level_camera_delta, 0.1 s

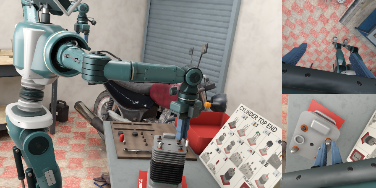R 184 383 953, 1 100 0, 75 -1 66, 12. L -335 221 1822, 0 100 0, 57 0 -82, 110. Base. Camera 592, 3 26 97, 99 -12 0

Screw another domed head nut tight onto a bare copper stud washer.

R497502500501554501488 L500500500 B500500500
